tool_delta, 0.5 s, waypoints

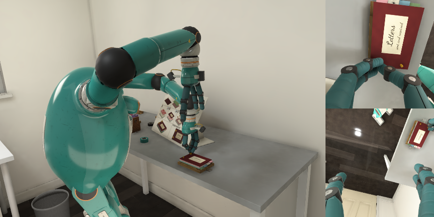R 84 214 811, 0 100 1, 46 -1 89, 126, tips 0 -75 146, 12 74 147, -12 74 147. L 103 486 1113, -1 100 0, -71 -1 -71, 0, tips 0 3 142, 12 -2 144, -12 -11 145. Base. Camera 539, -1 24 97, 100 6 0

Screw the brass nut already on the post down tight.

R499501500i500500500m500500500 L497497505500499630500t500484490i500510494m500515493 B500500500
